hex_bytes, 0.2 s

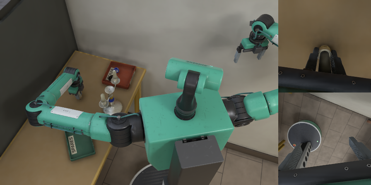R 520 976 919, 0 100 0, 98 0 17, 110. L -391 1372 989, 1 100 1, 24 -1 97, 28. Base. Camera 2207, -1 81 59, 100 1 0

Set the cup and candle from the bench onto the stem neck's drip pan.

8008008008008008000007F880271B800800800D60800800800
